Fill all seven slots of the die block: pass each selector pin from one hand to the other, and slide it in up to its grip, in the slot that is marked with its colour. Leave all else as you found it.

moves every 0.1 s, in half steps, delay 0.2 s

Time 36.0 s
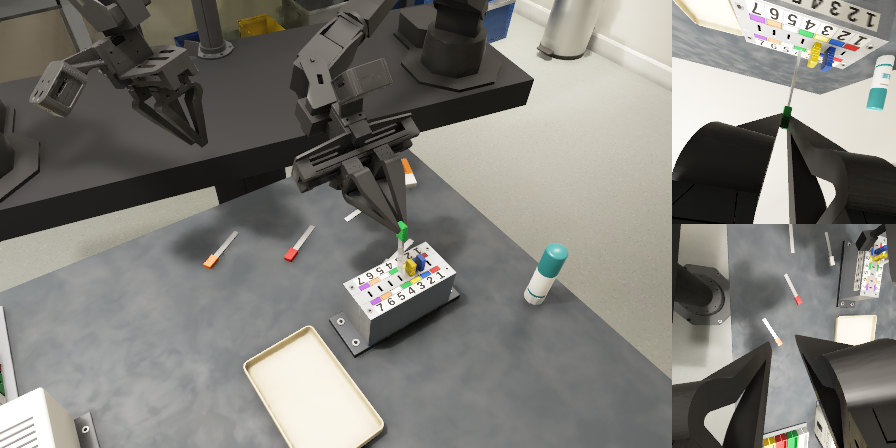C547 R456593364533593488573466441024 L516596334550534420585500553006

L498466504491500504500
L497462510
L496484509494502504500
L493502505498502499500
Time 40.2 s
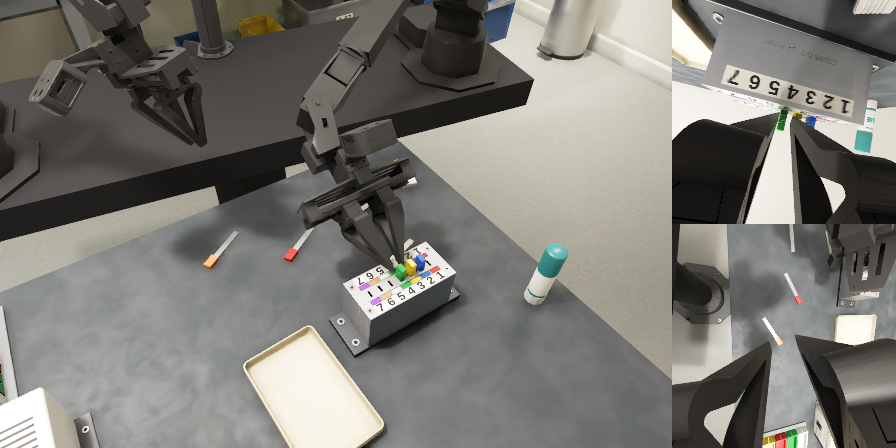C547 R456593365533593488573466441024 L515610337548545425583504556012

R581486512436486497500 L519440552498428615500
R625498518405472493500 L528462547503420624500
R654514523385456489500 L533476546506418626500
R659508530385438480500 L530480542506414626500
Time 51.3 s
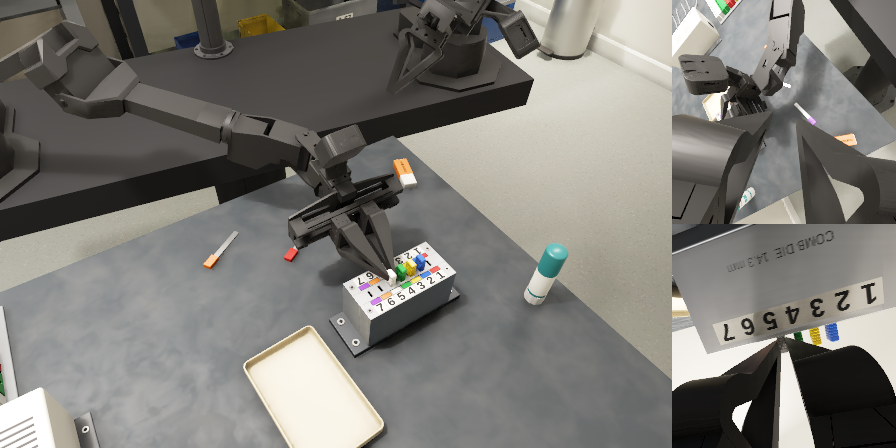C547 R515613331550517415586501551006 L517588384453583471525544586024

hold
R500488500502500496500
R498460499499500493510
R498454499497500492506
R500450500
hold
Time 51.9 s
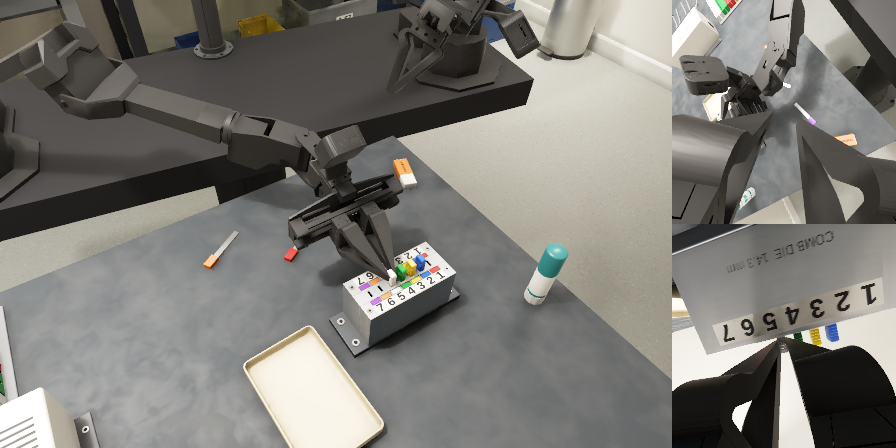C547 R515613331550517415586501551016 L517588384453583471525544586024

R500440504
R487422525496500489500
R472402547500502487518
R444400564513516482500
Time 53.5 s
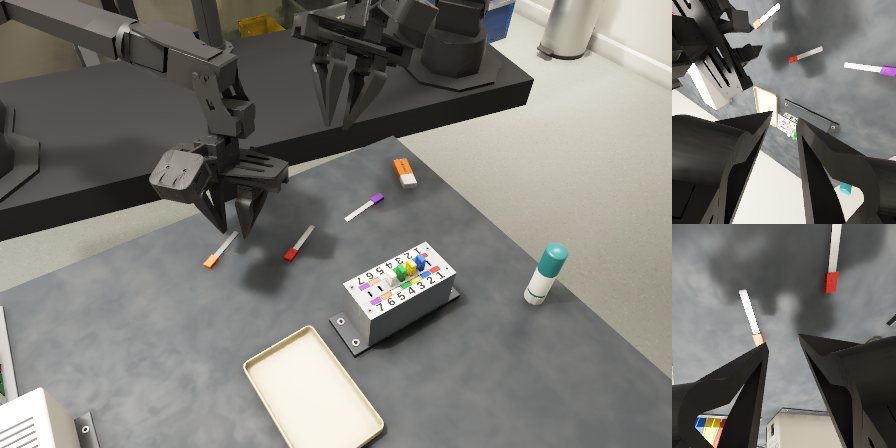C547 R461623355496599489594500466030 L497590368485577438588539526024

R499502506
hold
hold
R504502496497500496494 L494480495
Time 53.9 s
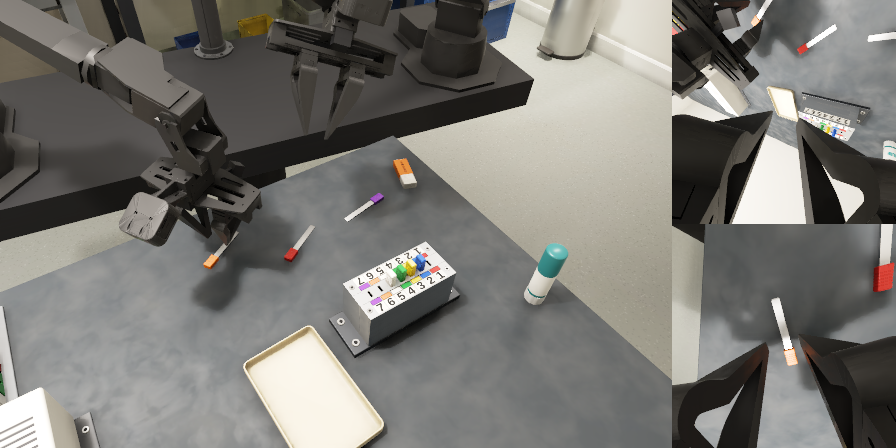C547 R457629358497600501592503461030 L493590365485573433594532513024

R505518494496502496500
R505528494
R504534493
hold
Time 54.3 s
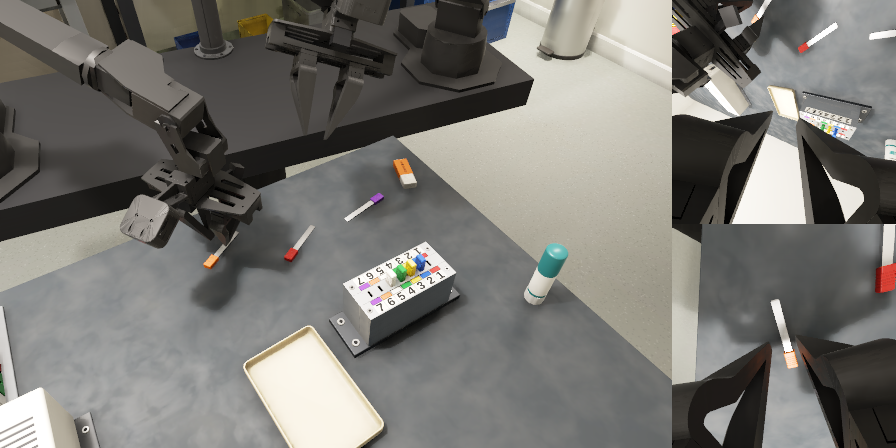C547 R458632357498600500592502460024 L493590365485572433594532513024

R502512496
hold
hold
R501502498501500498476
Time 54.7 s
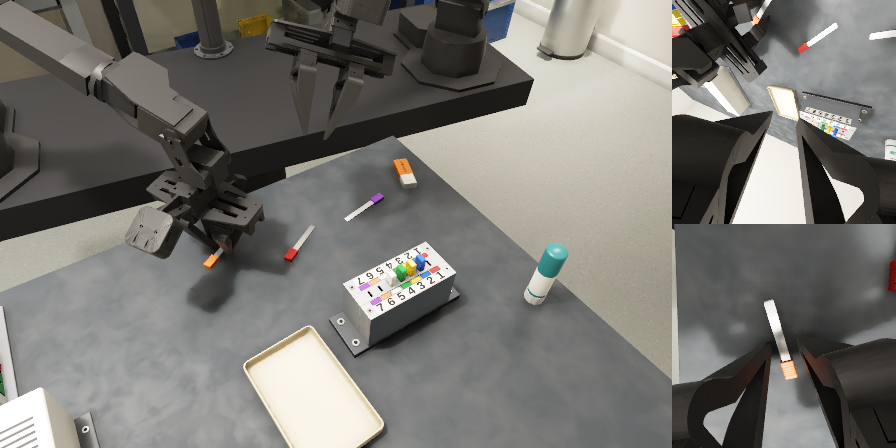C547 R458634357499600500592501460025 L493590365485572433594532513024

hold
hold
hold
R506470496500500496500 L496480494
R513410496498496490500 L498484490
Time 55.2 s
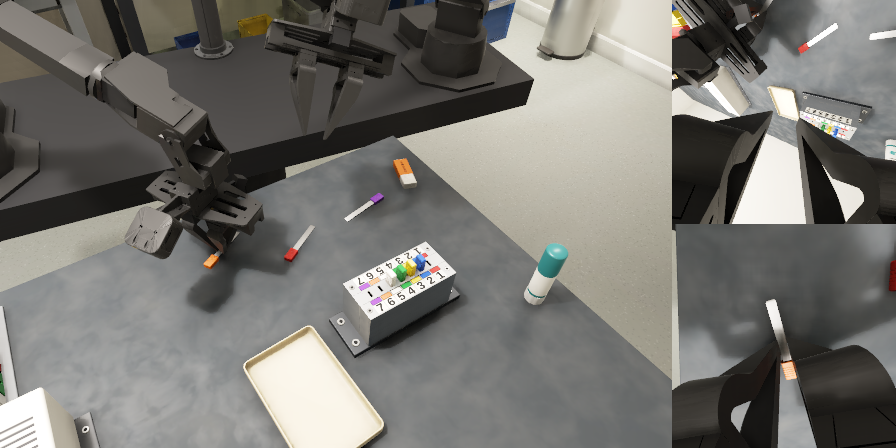C547 R458634357499600500592501460007 L493590365485572433594532513024

R526368497506476479500 L498488486494500504500
R539348502519442458500 L498490481
R552362504529414438500 L497492479
R558408504535400426500 L496494476
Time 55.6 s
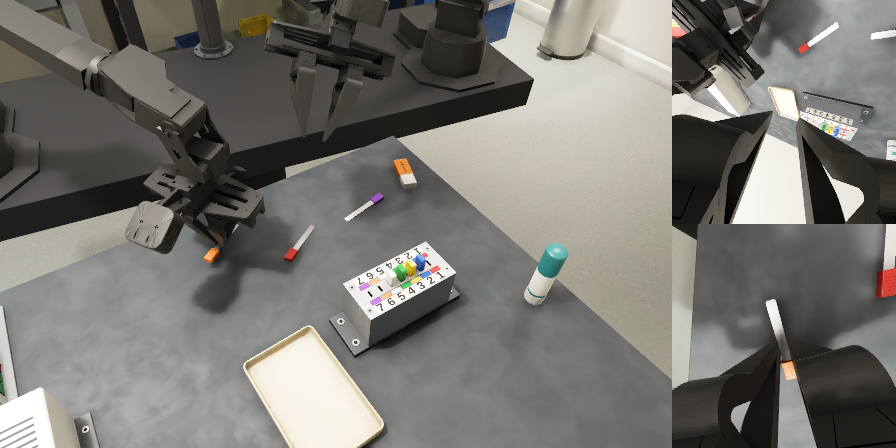C547 R460627358502600506596500471007 L492591365484572433594532513024

R563428504527398411500 L495494475
R568418503512404394500 L494494477
R569412501495416381500 L495492479
R570412499480428374500 L495490479
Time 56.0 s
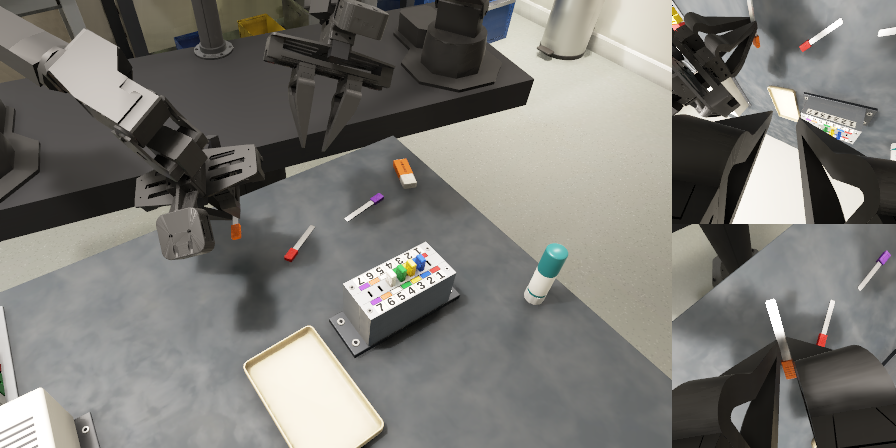C547 R468618360530589533589461524007 L492593362485572433594532513024

R572406498462446369500 L496488482
R576404500444462371500 L497488483
R574406499429482382500 L496486485
R569408496422498401500
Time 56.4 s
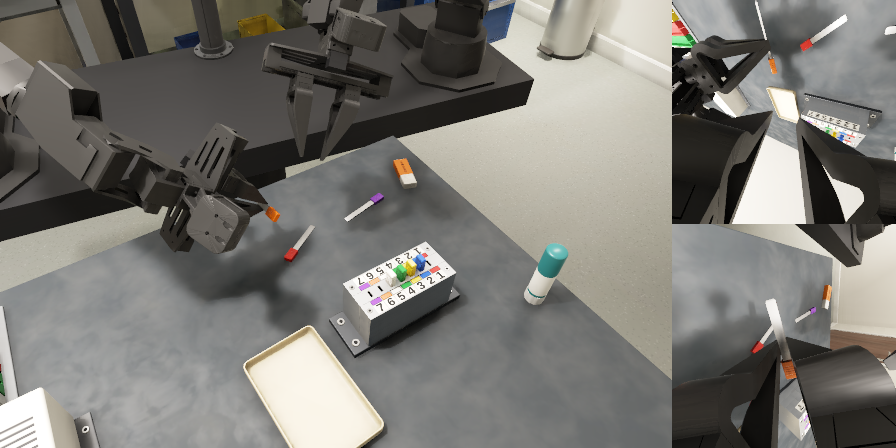C547 R479612361566562542533426558007 L491595361485572433594532513024

R557414497428510424500 L497482487496500503500
R541422498444514447500 L497482487
R525430499462512465500
hold
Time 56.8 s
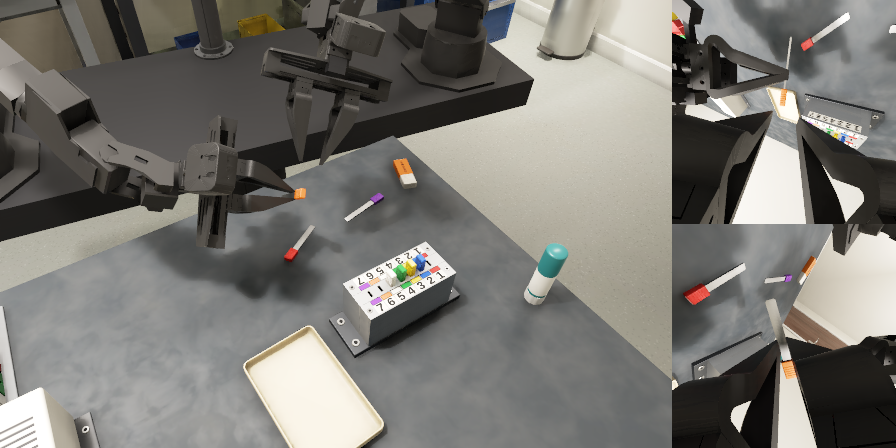C547 R489607360589540521503448585007 L491595359484572433594532513024

L499482493
L499480493
R501444503494502490500
hold
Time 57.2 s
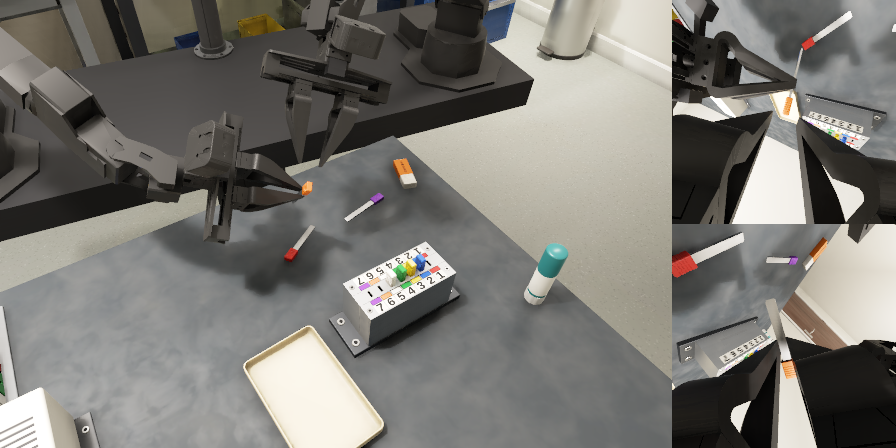C547 R490606360591537518503452587007 L491596359484572433594532513024

hold
L497492483496500503496
L495506470496502503500
L493514465
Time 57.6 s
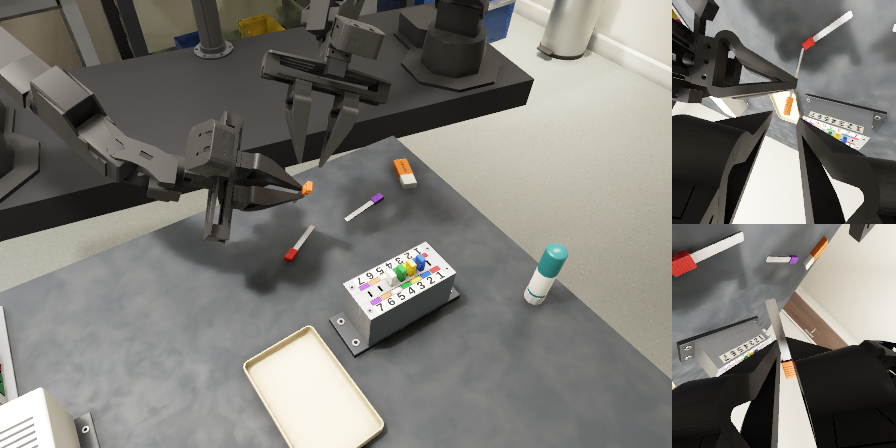C547 R490606360591538517503452588007 L491596359484572433594532513020

L495514466498502504500
L495502475
hold
L497482487
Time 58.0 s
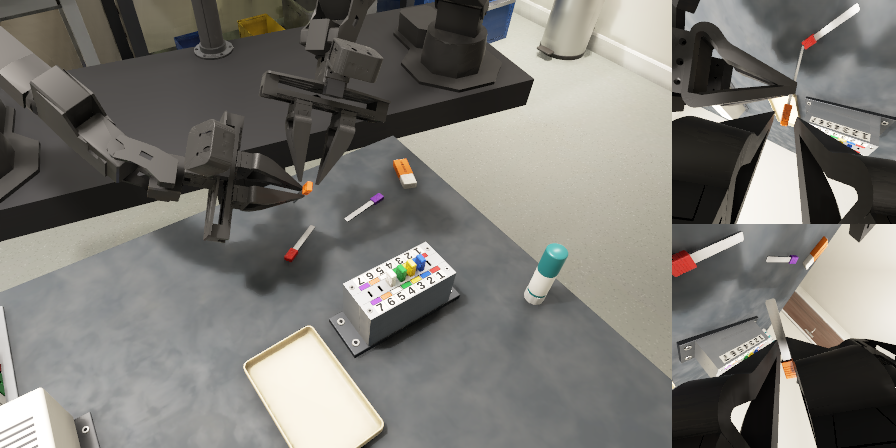C547 R490606360591538517503452588007 L490601355484573434594532513020

hold
L497480492495500502480
hold
hold
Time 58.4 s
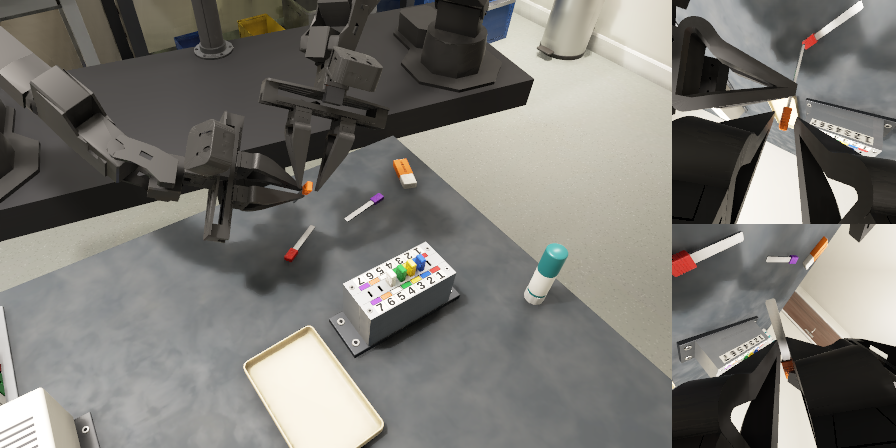C547 R490606360591538517503452588007 L490601355484573434594532513007

L499478493
R499444502496500491517
hold
hold
hold
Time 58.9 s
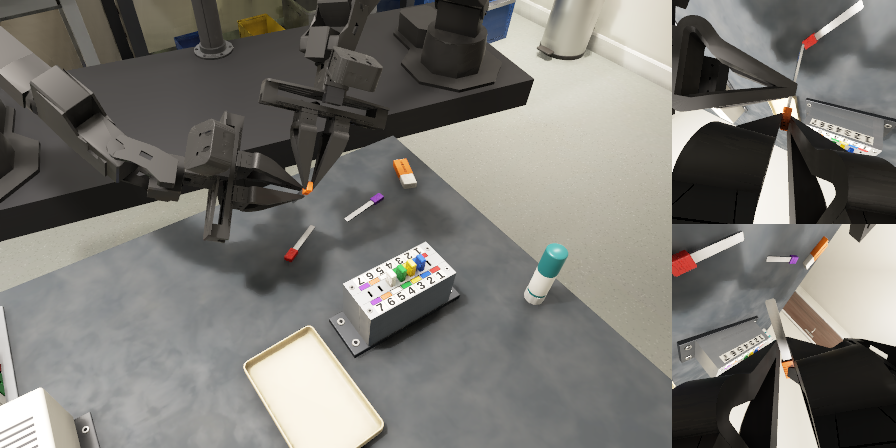C547 R490606360591538517503452588024 L490601355484573434594532513006

R496444500
R472440497494498490500
R444436492487492491500 L500478491494498499500
R419436484466470492500 L514472480489486481500
R409444481443444494500 L531464464482470460500
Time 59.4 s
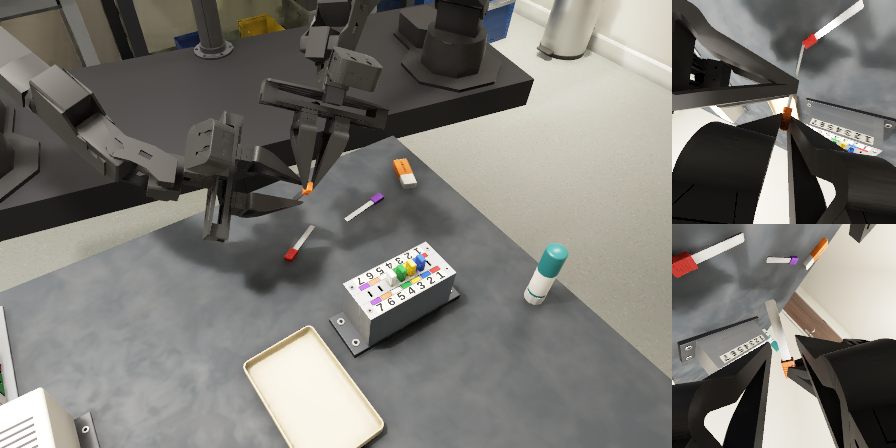C547 R488606360591538517503452588024 L490601355484573434594532513006

R410480484425418503500 L549450446465452440500
R417518488418402513500 L563436433444438429500
R424532491415394522500 L566430426426438434500
R424548491418394535500 L563432427419444444500
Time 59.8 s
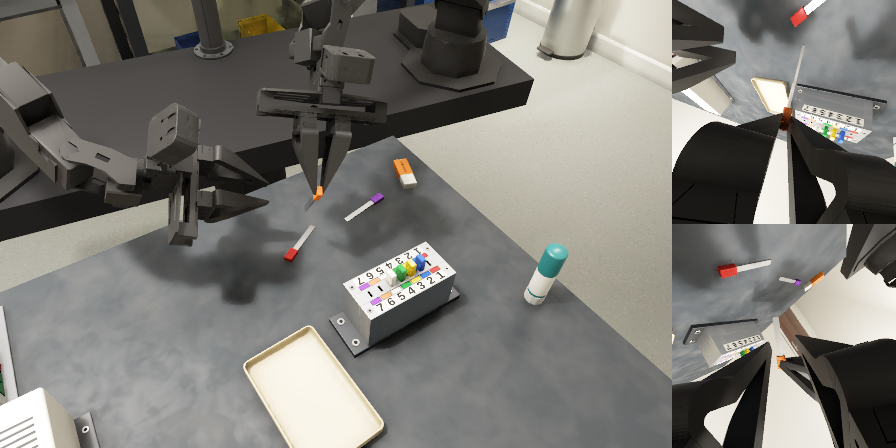C547 R475605358583546532476477594024 L496599349510568427595514527006

R427546490422404539500 L557452426428462460500
R431534486431418539500 L553474426446476473500
R448520488444438532500 L546488436
R464510491459456524500 L541494449
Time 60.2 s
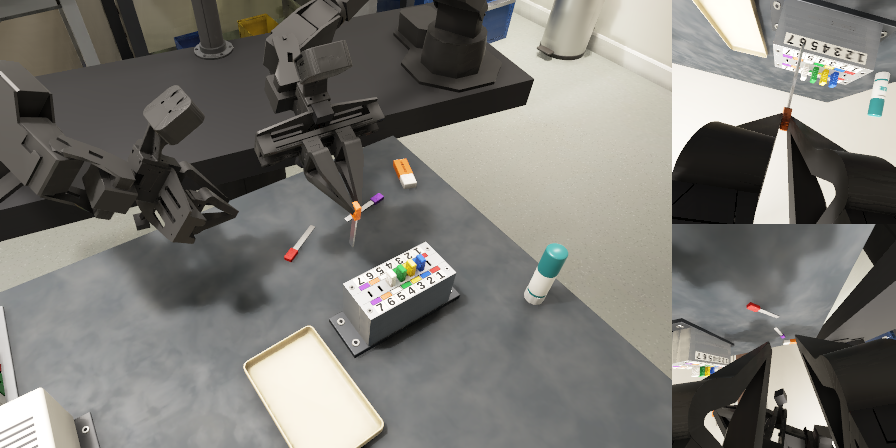C547 R463613357550575544430505571024 L505594338547530417587502550006

L527488469492498498500
R495494497
hold
R504490497496496498500
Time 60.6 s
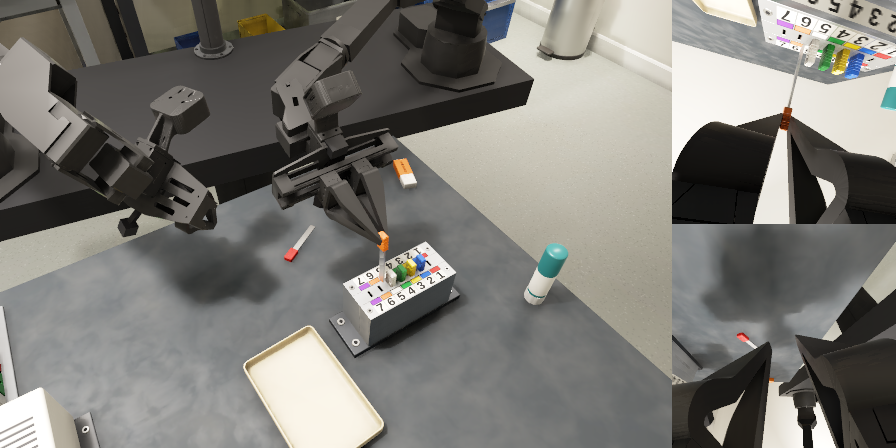C547 R457616356529589536415507552024 L511596331552521417585502553006

hold
L500476496
L496480498493500501500
L492488503494500499500
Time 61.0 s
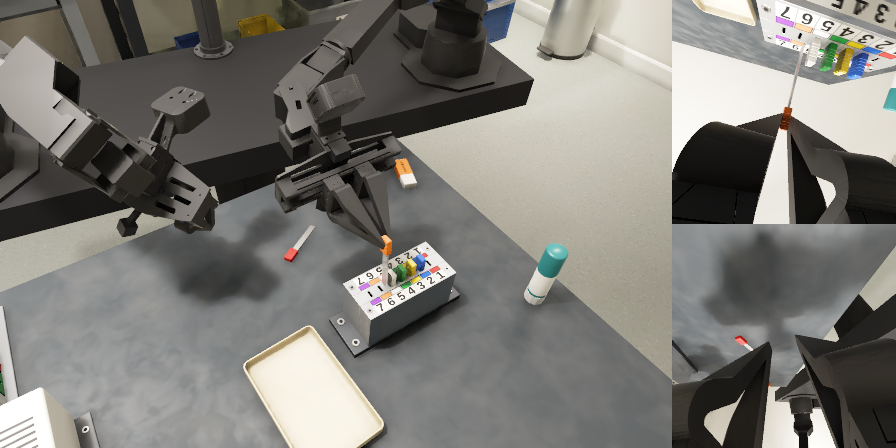C547 R456617356528589535414507550024 L511596331551521417585502553006

L491498504
L491506504496500498500
L490502502
L490490502498500499500
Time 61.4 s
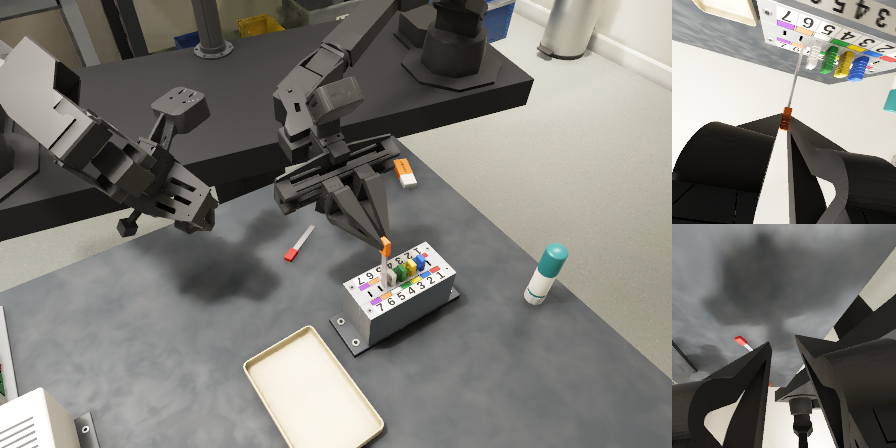C547 R456617356528589535414507550024 L510597331551520417585503553006

L491470504496500503500
L492454507495500506500
L495472502499500506500
L499496493507500508500
